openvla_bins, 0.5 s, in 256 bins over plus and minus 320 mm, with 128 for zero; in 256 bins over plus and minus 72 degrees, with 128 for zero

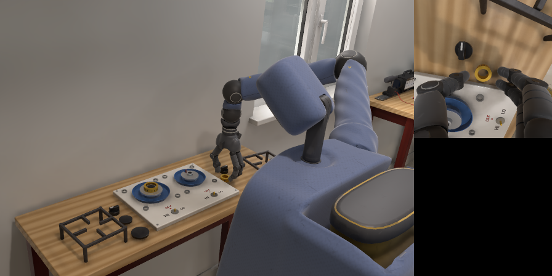R 77 140 1760, -7 91 42, 76 32 -57, 58, tips 0 -40 177, 15 40 178, -15 40 178. Base. Camera 871, 6 -91 -41

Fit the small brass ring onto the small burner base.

128 133 130 128 128 128 95 128 128 128 128 128 128 128 128 128 128 128 128
